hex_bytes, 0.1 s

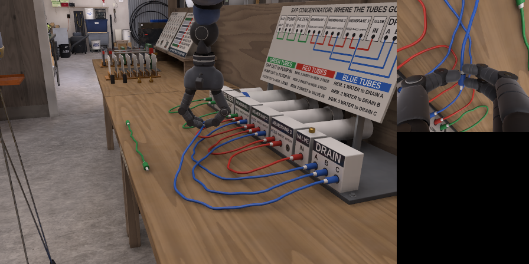R 13 314 977, -1 100 0, -97 -1 23, 3, tips 0 -16 159, 15 7 161, -15 13 160. Base. Camera 391, 0 32 95, 100 0 0

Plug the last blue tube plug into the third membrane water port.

8496E57FF7E37FD945FFF800800800800800800800800800800800800
